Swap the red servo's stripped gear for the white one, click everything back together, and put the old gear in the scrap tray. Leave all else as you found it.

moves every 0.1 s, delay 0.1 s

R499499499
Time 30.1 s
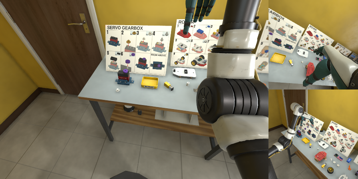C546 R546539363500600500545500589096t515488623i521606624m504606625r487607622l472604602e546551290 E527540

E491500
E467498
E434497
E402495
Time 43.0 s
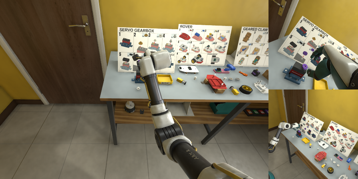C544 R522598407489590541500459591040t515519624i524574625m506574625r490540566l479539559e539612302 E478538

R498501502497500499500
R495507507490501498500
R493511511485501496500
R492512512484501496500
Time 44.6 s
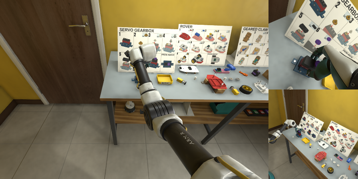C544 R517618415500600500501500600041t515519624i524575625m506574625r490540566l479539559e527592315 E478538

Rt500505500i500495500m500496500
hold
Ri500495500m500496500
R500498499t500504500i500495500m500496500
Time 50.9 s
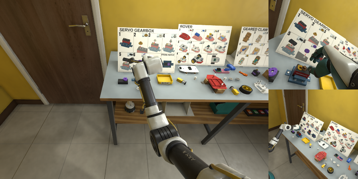C544 R520607412489590542512460591019t515530624i524563625m506564626r490540566l478540559e534612300 E478538

R499499500497500499500
R497502503492500497500
R495504505487501495500
R495505504486501494500
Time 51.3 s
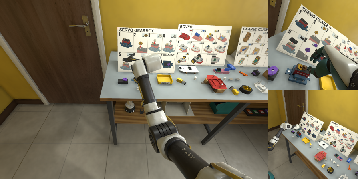C544 R519609413491594534511467594019t515530624i524563625m506564626r490540566l478540559e533610303 E478538

R496503504486500494500
R496503503486500495500
R496504503489500496500
R496507502494500497500
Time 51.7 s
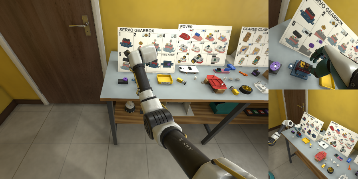C544 R518612414499599514509486599019t515530624i524563625m506564626r490540566l478540559e528600310 E478538

R497510501
R499512500
R500510499
R500505498
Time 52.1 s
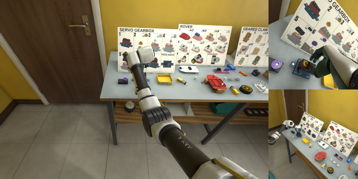C544 R517617415501599510509490599019t515530624i524563625m506564626r490540566l478540559e526598311 E478538

hold
hold
Rt500504500i500496500m500494499
hold
Ri500496500m500495499
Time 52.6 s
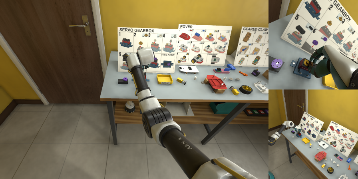C544 R517618415501599511509489599017t515531624i524563625m506562626r490540566l478540559e526598311 E478538

Rt500503500i500496500m501500500
Rt500499500i500496500
Ri500496500
hold
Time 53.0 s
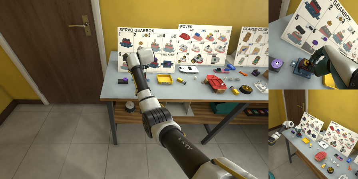C544 R517618415501599511509489599010t515534624i524557625m507560625r490540566l478540559e526598311 E478538

Rt500505499i500499499m499498499r500500499
R500497499r500500498l501500498
R500496499r500500497
R500494498r500500497l501500497
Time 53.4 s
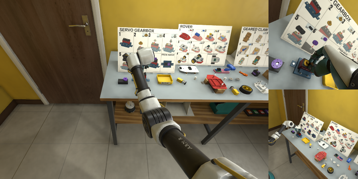C544 R517618415501599511509489599008t515535624i524556625m506559625r490540565l478540559e526598311 E478538

R499492498i499499500m500499500
R499490499t500501500r500501498l500500498
R499489499
R500488499m500499500
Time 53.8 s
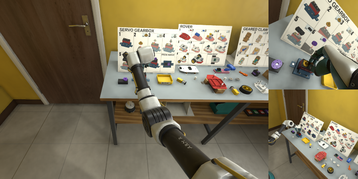C544 R517615415501599511509489599006t515536624i523557625m506558625r490540562l479540556e526598311 E478538

R500488499t500502500i500498500
R500490499
R499494498m500499500
Rt500503499i500498499m500498499
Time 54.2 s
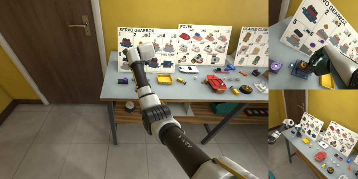C544 R517612415501599511509489599005t515536624i523556625m506557625r490541561l479540555e526596312 E478538

hold
Rm500498500
R500498497
R502499494
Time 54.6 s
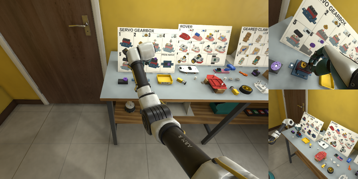C544 R517611415501599511509489599004t515537624i524555625m506557625r490541561l479540555e526596312 E478538

R504499489499499500500
R507499483499498500500
R510499477499497500500
R512500471499496500500
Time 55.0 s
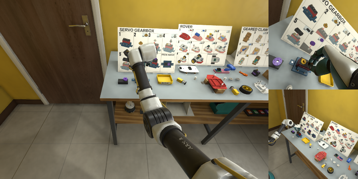C544 R519612411501600510508490599004t515537624i524555625m506556625r490541561l479540555e528600310 E478538

R513503468499495500500
R514508467499494500500
R512515470498495500500
R510524477498497500500
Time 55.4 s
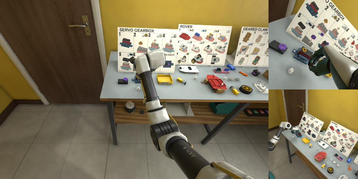C544 R525614398500600509500491600004t515537624i524555625m506556625r490541561l479540555e536610303 E478538

R506529484499498500500
R503528491
R501524495
R500518498
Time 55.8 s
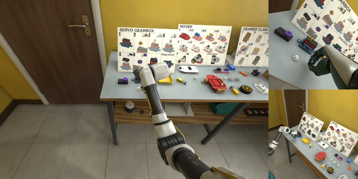C544 R528626391500600508497492600004t515537624i524555625m506556625r490541561l479540555e542618295 E478538

R499511499t500502500i500499500
Rt500501500i500499500m500499500
Rt500498500i500502500m500502500
Rt500496500i500504500m500505500
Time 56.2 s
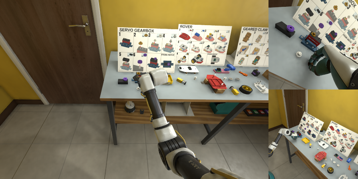C544 R528632391500600508497492600005t515536624i524555625m506556625r490541561l479540555e543620292 E478538

Rt500495500i500505500m500506500
Ri500504500
hold
Ri500502500m500502500r500500502l500500502
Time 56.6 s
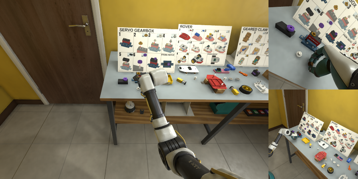C544 R528632391500600507497493600014t515532624i524560625m506562625r490541561l479540555e543620292 E478538

Ri500502500m500501500r500499503
hold
Rr500500502l500500502
Rt500499500r500500502
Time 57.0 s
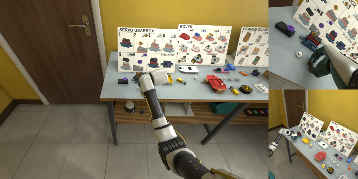C544 R528632391500600507497493600017t515531624i524563625m506563625r490540564l478540558e543620292 E478538

hold
R499493498l500500501
R498483498
R495478498502500501500
R491482498507500503500
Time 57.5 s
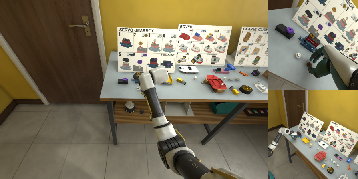C544 R527628390500600508497492600018t515530624i524563625m506563625r491540565l478540559e542619293 E478538

R487488496512500504500
R484491495515500505500
R482493495516500505500
R482493496516500505500
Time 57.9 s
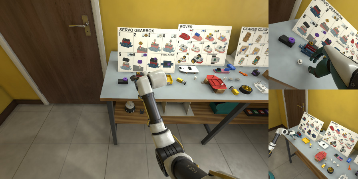C544 R521623390493596526498474597018t515530624i524563625m506563625r491540565l478540559e540623288 E478538

R485494496513499505500
hold
R498498499
hold
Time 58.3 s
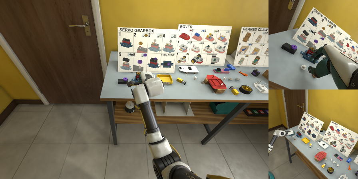C544 R517621390488591539499460592018t515530624i524563625m506563625r491540565l478540559e538627281 E478538

hold
R497501501495501498500
R495504504489501496500
R494505505486500495500
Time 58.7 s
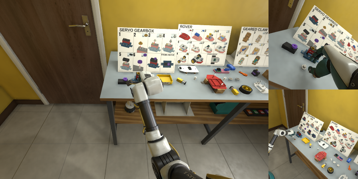C544 R516623390490593535499465594018t515530624i524563625m506563625r491540565l478540559e536626282 E478538

R495505504486500494500
R496503503487500494500
R496503503488500495500
R496506502493500497500
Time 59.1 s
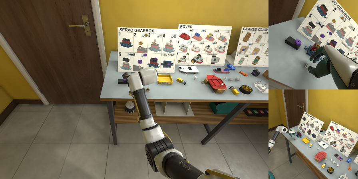C544 R514626392498599514497485599018t515530624i524563625m506563625r491540565l478540559e531620291 E478538

R496509501
R497512500
R499512499
R500506499
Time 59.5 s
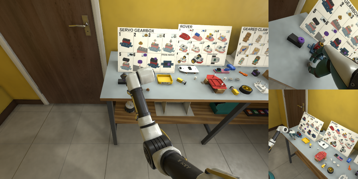C544 R513631392500599510497490599018t515530624i524563625m506563625r491540565l478540559e529618292 E478538

R500501499
hold
Rt500504500i500496500m500495500
hold
Rt500504500i500496500m500495500
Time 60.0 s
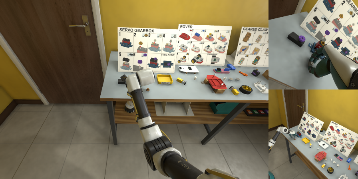C544 R513632392500599510497490599014t515532624i524561625m506561625r491540565l478540559e529619292 E478538

Rt500504500i500496500m500495500
Rt500499500i500496500m501500500
Ri500495500m500500499
Rt500504499i499500500m500497499
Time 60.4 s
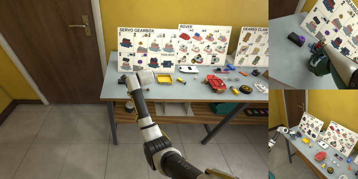C544 R513632392500599511497489599010t515533625i524557625m507558626r491540565l478540559e529619292 E478538

Rt501507498i499500499m500496499r500501498l501500498
Rr500500497
Rt501504499l500500497
Ri500499500r499500497
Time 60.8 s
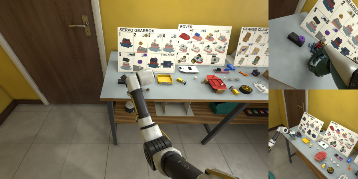C544 R513632392500599511497489599007t515535624i524557625m507557626r491540563l479540557e529619292 E478538

hold
hold
R499494499
R500489500
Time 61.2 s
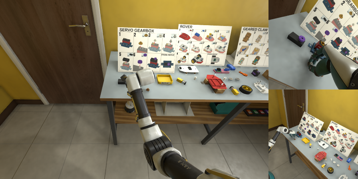C544 R513632392500599510497490599007t515535624i524557625m507557626r490540561l478540556e529619292 E478538

R500482503
R501478508
R503475515500502500500
R504475521499504500500
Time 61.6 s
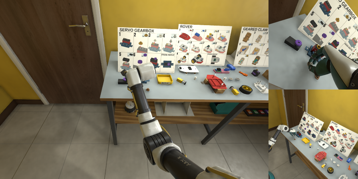C544 R514625395500599511497489599007t515535624i524557625m507557626r490540561l478540556e528616295 E478538

R504475525499505500500
R505475526499505500500
R505477525499505500500
R504481522500504500500
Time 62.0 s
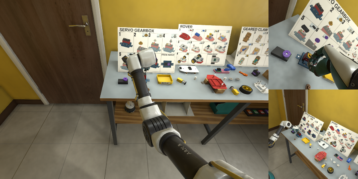C544 R516615406501600508505492600007t515535624i524557625m507557626r490540561l478540556e527605306 E478538

R503486518500503500500
R503491514500503500500
R502499509
R501505504
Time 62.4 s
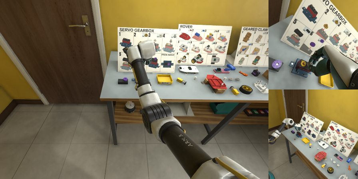C544 R518611414501600507509493599007t515535624i524557625m507557626r490540561l478540556e526595313 E478538

R500504501
hold
hold
hold
R499499498t499503499r500501499l501501499
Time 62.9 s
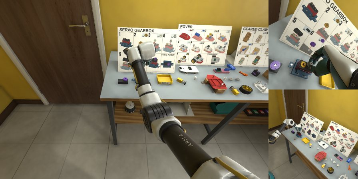C544 R518613415501600508510492599007t515535624i524557625m507557626r490540561l478540556e526594313 E478538

R499500498
hold
R500499498
R500500498
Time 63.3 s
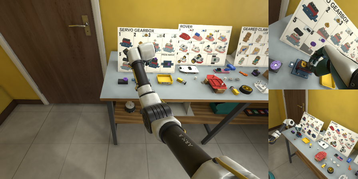C544 R518613415501600508510492599007t515535624i524557625m507557626r490541560l479541555e526595313 E478538

R500501499
R499502499
R499501499
hold
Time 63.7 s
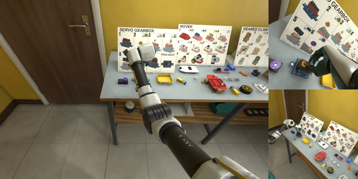C544 R518615415501600508510492599007t515535624i524557625m507557626r490541560l479541555e526595313 E478538

hold
hold
R499501498
R499504498
R499505498
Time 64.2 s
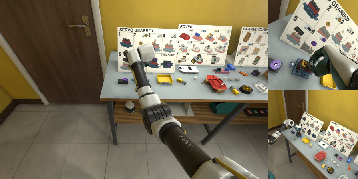C544 R518615415501600508509492599007t514535624i524557625m507557626r490541560l479541555e526596313 E478538

R499504498
R499502499
Rt501503500
Rt501501500i500501500m499499499r500500501l500499501
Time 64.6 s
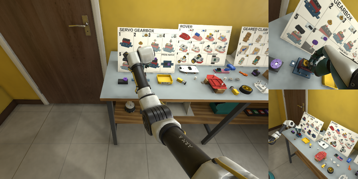C544 R517618415501600507510492599007t514535624i524557625m507557626r490541560l479541555e526596312 E478538

Rt501498500i500504500m500503499r500499503l501499503
Rt500495500i500506500m500506499r500498504l500498503
Rm500506500l500499503
Rr500500502
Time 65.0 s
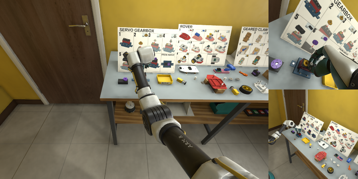C544 R517618415501600508509492599014t515532624i524561625m506561625r490540564l479539558e526596312 E478538

hold
R500498498r500501501
hold
Rr500500501
hold
R499496499
R496489497
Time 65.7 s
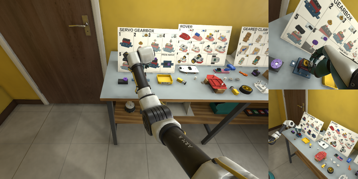C544 R517618415501600508509492599018t515530624i524563625m506564625r490540566l478539559e526597312 E478538

R492482495t500493500i500507500m500506500
R485486492504498502500t500489500i500511500m500511500
R478495489509497503500
R472504486512496504500i500505500
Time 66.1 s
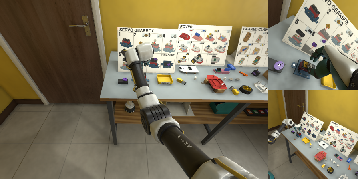C544 R514613414500599510509490599030t515524624i524569625m506569625r490540566l478539559e524597311 E478538

R468507485514495505500
R465509483514494505500
R466509483513495505500
R471508485511496505500
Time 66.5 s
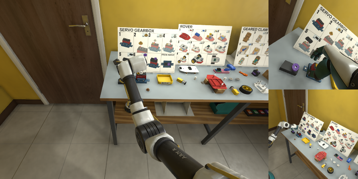C544 R501616409492595529503471596040t515519624i524574625m506574625r490540566l478539559e520609300 E478538

R478506489509497504500
R488502494505498502500
hold
R499498499
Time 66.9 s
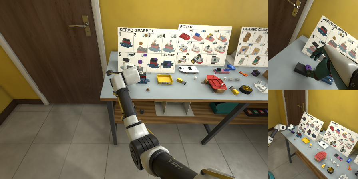C544 R491619405485590540500459591040t515519624i524574625m506574625r490540566l478539559e516615291 E478538

hold
hold
hold
R498501501493500497500
R496503504487501495500
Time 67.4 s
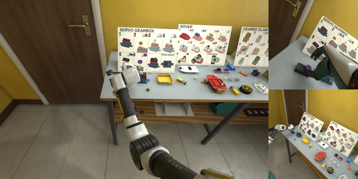C544 R491619405485591539500461592040t515519624i524574625m506574625r490540566l478539559e516615291 E478538

R495502505485501494500
R495503504484501494500
R496502504484501494500
R497503503485501495500
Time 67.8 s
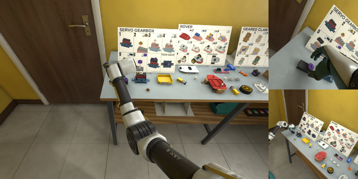C544 R489622406494598517499483599040t515519624i524574625m506574625r490540566l478539559e513605300 E478538

R496504503488500496500
R496506502492500497500
R497510501496500498500
R499514499
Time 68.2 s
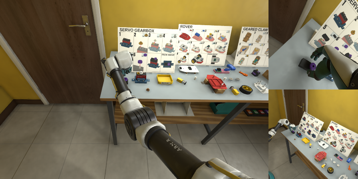C544 R488625407500600500499499600040t515519624i524574625m506574625r490540566l478539559e511595307 E478538

R500516499
R500514499
R500508499
hold
